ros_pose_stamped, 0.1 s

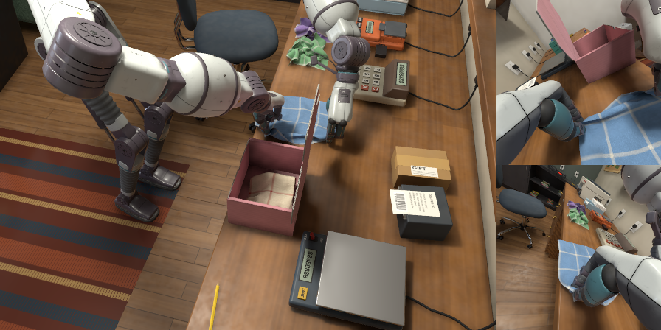R 634 -85 778, 0 0 -100, 23 97 0, 0, tips 17 50 153, 31 62 155, 9 56 79. L 825 -39 780, -4 -1 -100, -36 93 0, 0, tips 23 -48 154, 27 -67 156, 9 -56 79. Base. Camera 1005 -1024 1743, -28 60 -75, 91 42 0
right_pose: {position: {x: 0.6341, y: -0.0848, z: 0.7780}, orientation: {x: -0.117, y: -0.993, z: 0.002, w: 0.001}}
right_gripper: {position: 0.0000}
right_thumb: {thumb_x: 0.0173, thumb_y: 0.0505, thumb_z: 0.1527}
right_index: {index_x: 0.0313, index_y: 0.0621, index_z: 0.1548}
right_middle: {middle_x: 0.0090, middle_y: 0.0559, middle_z: 0.0787}
left_pose: {position: {x: 0.8250, y: -0.0389, z: 0.7798}, orientation: {x: 0.183, y: -0.983, z: 0.002, w: 0.019}}
left_gripper: {position: 0.0000}
left_thumb: {thumb_x: 0.0230, thumb_y: -0.0484, thumb_z: 0.1538}
left_index: {index_x: 0.0271, index_y: -0.0671, index_z: 0.1560}
left_middle: {middle_x: 0.0090, middle_y: -0.0557, middle_z: 0.0789}
base: {forward: 0.0000, left: 0.0000, turn_left: 0.000}

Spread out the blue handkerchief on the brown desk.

right_pose: {position: {x: 0.6346, y: -0.0888, z: 0.7738}, orientation: {x: -0.117, y: -0.993, z: 0.003, w: 0.000}}
right_thumb: {thumb_x: 0.0230, thumb_y: 0.0673, thumb_z: 0.1471}
right_index: {index_x: 0.0286, index_y: 0.0462, index_z: 0.1479}
right_middle: {middle_x: 0.0090, middle_y: 0.0562, middle_z: 0.0788}
left_pose: {position: {x: 0.8265, y: -0.0434, z: 0.7760}, orientation: {x: 0.183, y: -0.983, z: 0.003, w: 0.017}}
left_thumb: {thumb_x: 0.0234, thumb_y: -0.0672, thumb_z: 0.1469}
left_index: {index_x: 0.0285, index_y: -0.0466, index_z: 0.1479}
left_middle: {middle_x: 0.0090, middle_y: -0.0554, middle_z: 0.0791}
base: {forward: 0.0000, left: -0.0001, turn_left: 0.000}
